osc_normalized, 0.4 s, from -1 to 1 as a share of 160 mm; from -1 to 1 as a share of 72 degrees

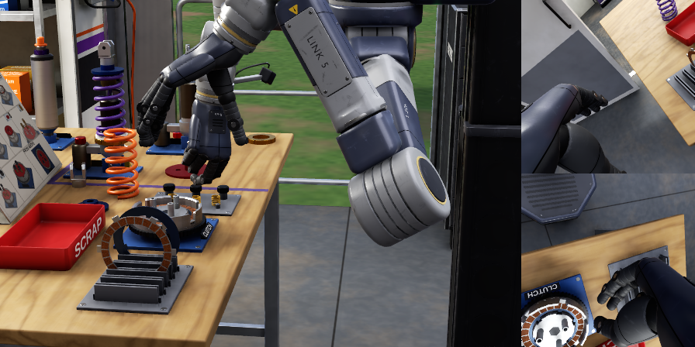R 393 -26 163, 52 -42 -74, -38 67 -64, 14, tips 15 32 125, 23 61 125, 6 61 125, -10 40 66, -21 39 60. L 305 369 328, 0 0 -100, -100 0 0, 96, tips 15 12 123, 21 -106 124, 4 -106 125, -13 -107 122, -28 -104 102. Base. Camera 61 1433 603, 14 -95 -29, -99 -15 -1

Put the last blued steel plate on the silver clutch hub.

[0.142, 0.223, 0.110, 0.171, 0.076, -0.136, 0.71, 0.000, 0.000, 0.000, 0.000, 0.000, 0.000, 0.000, 0.000, 0.000, 0.000, 0.000, 0.000, 0.000, 0.000, 0.000, 0.000, 0.000, 0.000, 0.000, 0.000, 0.000, -1.00, 0.000, 0.000, 0.000, 0.000, 0.000, 0.000, 0.000, 0.000, 0.000, 0.000, 0.000, 0.000, 0.000, 0.000, 0.000, 0.000, 0.000, 0.000]
